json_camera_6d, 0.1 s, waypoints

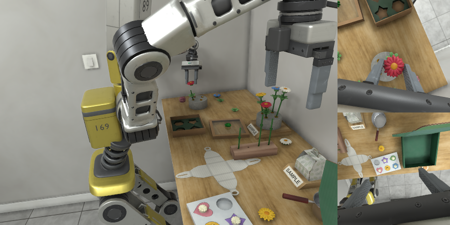R 224 -42 452, 9 90 43, 21 40 -89, 110. L 131 -176 1415, -2 100 10, -84 -7 53, 45. Base. Camera 1418, -9 -90 -43
{"right": {"position": [0.224, -0.042, 0.452], "rotation": [0.973, -0.169, 0.157, 0.214, 0.403, -0.890], "gripper": 0.110}, "left": {"position": [0.131, -0.176, 1.415], "rotation": [-0.536, 0.072, -0.841, -0.844, -0.068, 0.532], "gripper": 0.045}, "base": [0.000, 0.000, 0.000]}

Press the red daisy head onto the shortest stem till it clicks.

{"right": {"position": [0.225, -0.042, 0.452], "rotation": [0.973, -0.170, 0.157, 0.214, 0.403, -0.890], "gripper": 0.110}, "left": {"position": [0.125, -0.154, 1.407], "rotation": [-0.539, 0.081, -0.839, -0.842, -0.055, 0.536], "gripper": 0.042}, "base": [0.000, 0.000, 0.000]}
